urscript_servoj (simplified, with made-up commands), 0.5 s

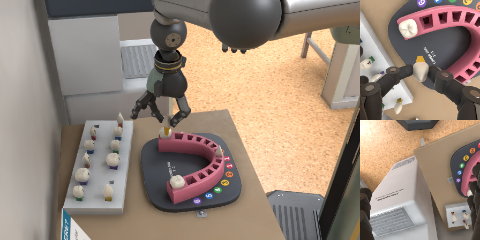R joints 118 12 -99 128 -70 19 118, 337 -1 271, 0 0 -100, 0 100 0, 126, tips 0 -75 145, 23 74 147, 0 74 147, -23 74 147. L joints 101 45 -113 112 -73 0 137, 484 228 146, 2 0 -100, -94 33 -2, 15, tips 0 17 144, 23 -78 145, 0 -15 146, -23 -79 145. Torso joints 785. Camera 364 1017 790, 9 -77 -63, -99 -12 2
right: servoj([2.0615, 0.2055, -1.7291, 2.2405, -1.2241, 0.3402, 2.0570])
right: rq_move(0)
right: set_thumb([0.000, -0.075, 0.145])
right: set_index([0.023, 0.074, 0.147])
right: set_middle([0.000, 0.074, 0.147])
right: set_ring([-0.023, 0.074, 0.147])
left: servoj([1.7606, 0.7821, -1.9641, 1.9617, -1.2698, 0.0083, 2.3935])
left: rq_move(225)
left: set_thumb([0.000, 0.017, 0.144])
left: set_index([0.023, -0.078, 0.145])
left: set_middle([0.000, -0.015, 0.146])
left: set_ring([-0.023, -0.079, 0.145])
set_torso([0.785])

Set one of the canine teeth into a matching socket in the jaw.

right: servoj([2.0598, 0.2058, -1.7319, 2.2394, -1.2236, 0.3378, 2.0543])
left: servoj([1.7968, 1.0657, -2.0345, 2.3453, -1.2925, -0.1198, 2.3368])
left: rq_move(255)
left: set_thumb([0.000, -0.004, 0.134])
left: set_middle([0.000, 0.018, 0.128])
